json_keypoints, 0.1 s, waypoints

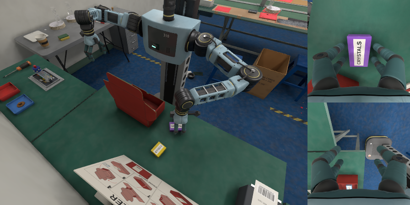R 344 -345 972, 0 0 -100, -100 0 0, 81, tips 19 -48 131, 19 49 131, -19 48 131, -19 -48 131. L 425 309 823, 0 0 -100, 83 56 0, 63, tips 19 40 131, 19 -40 131, -19 -40 131, -19 40 131. Base. Camera 805 421 1489, -51 -36 -78, -57 82 -1
{"right": {"points": [344.0, -345.0, 1092.0, 394.2, -345.1, 971.9, 293.3, -345.3, 972.2], "thumb": [18.7, -48.3, 131.2], "index": [18.6, 48.8, 131.1], "middle": [-18.6, 48.0, 131.2], "ring": [-18.6, -48.5, 131.0]}, "left": {"points": [425.6, 308.6, 942.5, 459.7, 332.2, 822.5, 391.0, 285.4, 822.6], "thumb": [18.6, 39.7, 130.9], "index": [18.6, -39.6, 131.4], "middle": [-18.6, -39.9, 131.4], "ring": [-18.6, 40.0, 131.1]}, "base": [0.0, 0.0, 0.000]}

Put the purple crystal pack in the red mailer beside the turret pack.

{"right": {"points": [343.3, -345.7, 1092.6, 394.0, -345.6, 972.7, 293.1, -345.5, 972.5], "thumb": [18.7, -48.5, 131.1], "index": [18.6, 49.0, 130.6], "middle": [-18.6, 48.4, 131.2], "ring": [-18.6, -48.2, 131.0]}, "left": {"points": [425.5, 308.7, 939.6, 459.7, 332.2, 819.7, 391.5, 285.8, 819.6], "thumb": [18.6, 39.6, 130.7], "index": [18.6, -38.6, 131.4], "middle": [-18.6, -38.9, 131.4], "ring": [-18.6, 39.0, 131.1]}, "base": [0.3, -0.2, 0.001]}
